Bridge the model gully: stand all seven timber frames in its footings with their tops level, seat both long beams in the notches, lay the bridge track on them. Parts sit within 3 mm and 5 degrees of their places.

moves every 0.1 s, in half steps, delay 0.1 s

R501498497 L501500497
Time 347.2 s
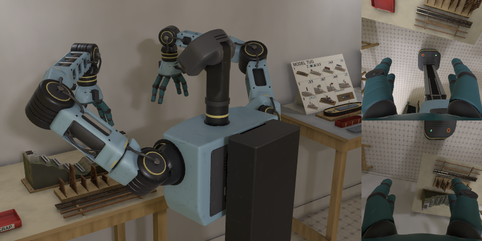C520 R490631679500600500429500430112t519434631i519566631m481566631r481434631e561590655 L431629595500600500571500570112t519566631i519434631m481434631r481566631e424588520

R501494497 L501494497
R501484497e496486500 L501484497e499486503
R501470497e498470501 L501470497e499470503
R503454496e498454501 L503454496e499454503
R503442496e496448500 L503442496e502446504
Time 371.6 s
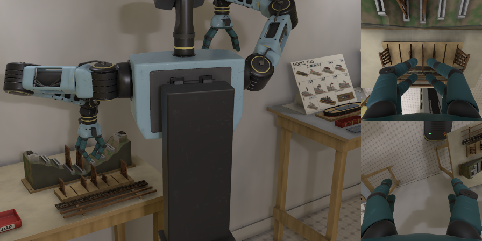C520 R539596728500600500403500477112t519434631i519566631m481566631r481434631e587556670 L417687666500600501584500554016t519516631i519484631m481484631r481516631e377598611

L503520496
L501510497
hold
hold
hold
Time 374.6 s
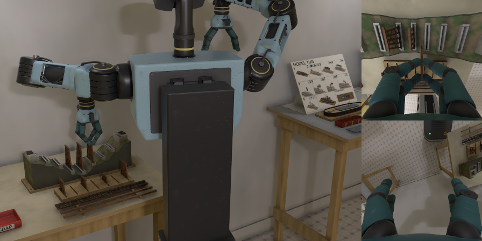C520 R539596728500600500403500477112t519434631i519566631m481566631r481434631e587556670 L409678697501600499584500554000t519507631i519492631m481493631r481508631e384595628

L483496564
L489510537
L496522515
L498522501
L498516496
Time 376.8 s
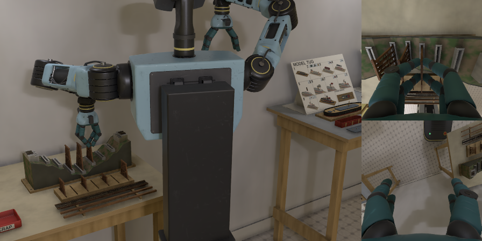C520 R539596728500600500403500477112t519434631i519566631m481566631r481434631e587556670 L407687703499600498585501552002t519509631i519490631m481491632r481509631e390600636

Lt500508500i500492500m500491499r500508500
Lt500506500i500495500m500493499r500505500
Lt500503500m500496500
L501496497m500499500
L503478496502500499500
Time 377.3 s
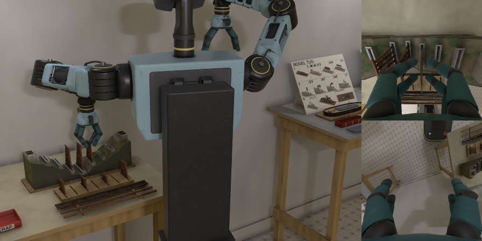C520 R539596728500600500403500477112t519434631i519566631m481566631r481434631e587556670 L407687703499600498585501552016t519516631i519484631m481483631r481516631e390600636

L510458493504500498500e491478491
L531440480e486466485
L555438466
L581460451500498500500
L597488443500498500500
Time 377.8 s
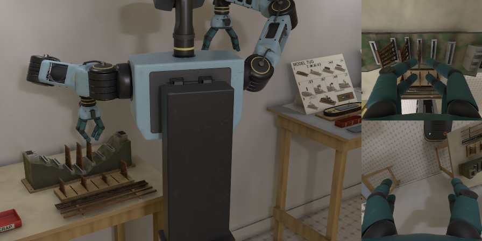C520 R539596728500600500403500477112t519434631i519566631m481566631r481434631e587556670 L413678700500600500585500552016t519516631i519484631m481483631r481516631e387594632

L606518439
L607536441
L601548443499498498500
L591552446
L574548455
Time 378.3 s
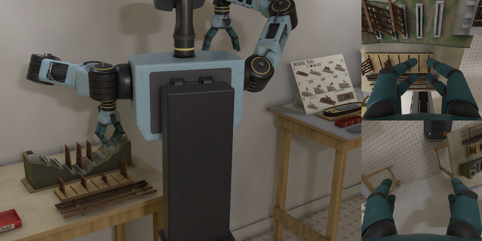C520 R539596728500600500403500477112t519434631i519566631m481566631r481434631e587556670 L437684687500600500584500554016t519516631i519484631m481483631r481516631e389597636

L555542466
L532536480
L513532491500500500500
L503524496
L499516498
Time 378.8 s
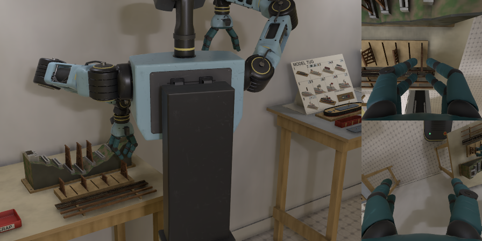C520 R540596728500600500403500477112t519434631i519566631m481566631r481434631e587556670 L444692683500600500584500554016t519516631i519484631m481483631r481516631e393601639

hold
hold
hold
L499512498
L499524498
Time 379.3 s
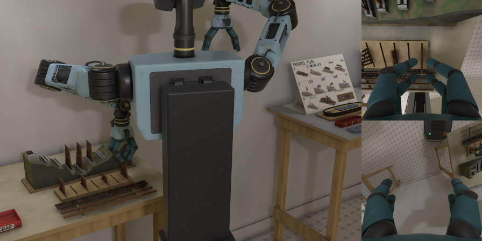C520 R540596728500600500403500477112t519434631i519566631m481566631r481434631e587556670 L444694683500600500584500554016t519516631i519484631m481483631r481516631e393602639

L499532498
L501530497e511512508
Le508502507
L501508497
hold
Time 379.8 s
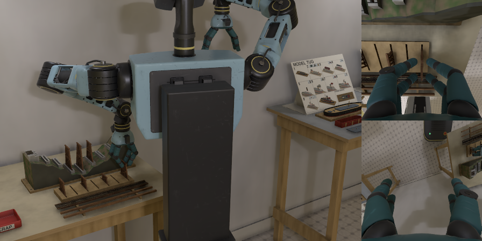C520 R539596728500600500403500477112t519434631i519566631m481566631r481434631e588556670 L444699683500600500584500554016t519516631i519484631m481483631r481516631e395604641

Lt500496500i500504500m500505500r500495500
hold
Lt500495500i500504500m500505500r500495500
L499500498t500495500i500504500m500505500r500495500
Lt500495500i500504500m500505500r500495500
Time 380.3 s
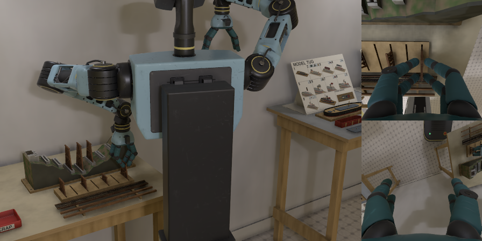C520 R539596728500600500403500477112t519434631i519566631m481566631r481434631e588556670 L444699683500600500584500554004t519510631i519489631m481490631r481510631e395604641

Lt500495500i500504500m500505500r500495500
Lt500497500i500504500m500501500r500497500
Lt500498499i500503499m500505498r500496498
Lt500494497i500509496m500511495r500490495
Lt500491495i500515492m500517491r500484492
L501496497t500490495i500516492m500517491r500484492
L501478497
L497458499i500514493m500516492
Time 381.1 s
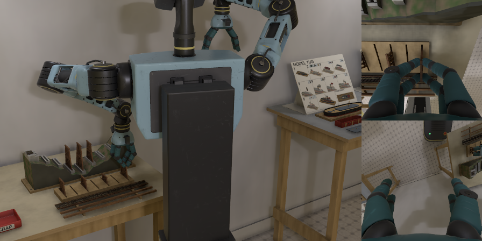C520 R539596728500600500403500477112t519434631i519566631m481566631r481434631e588556670 L444699683500600500584500554000t519507630i519492631m481492631r481507631e394603641

L490438507
L478430518t500491496r500484492
L457432539
L436440561
L421452575
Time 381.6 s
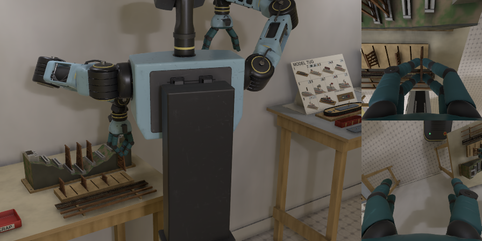C520 R540596728500600500403500477112t519434631i519566631m481566631r481434631e588556670 L439686687500600500584500554000t519507630i519492631m481492631r481507631e391597637

L415462580
L415470580
L419476576
L433484562
L449494545
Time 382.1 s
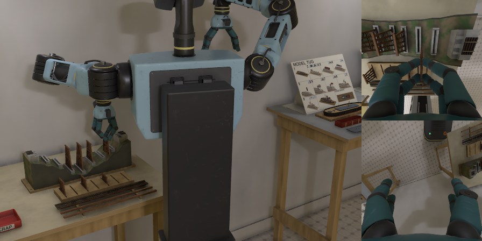C520 R539596728500600500403500477112t519434631i519566631m481566631r481434631e588556670 L421679705501600499584500554000t519507630i519492631m481492631r481507631e392597639

L470510526
L487520511
L498522501
L501516497
hold
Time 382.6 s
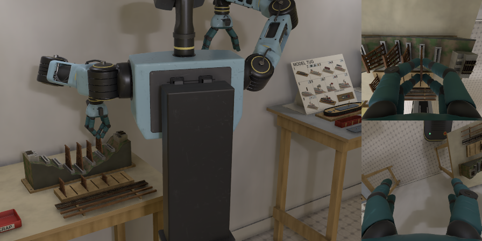C520 R539596728500600500403500477112t519434631i519566631m481566631r481434631e588556670 L416681710500600500584500554000t519507630i519492631m481492631r481507631e394599641

hold
hold
L502506499
L502512499498502501500
L504518498
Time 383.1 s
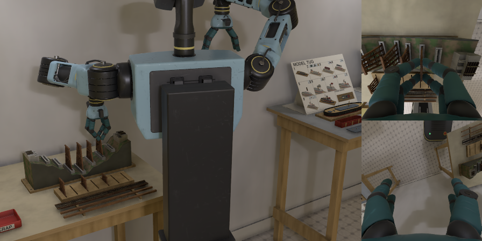C520 R539596728500600500403500477112t519434631i519566631m481566631r481434631e588556670 L416684710500600499585501553000t519507630i519492631m481492631r481507631e395600642

L504518498
L501518497501500502500
L501516497
L499510498
hold
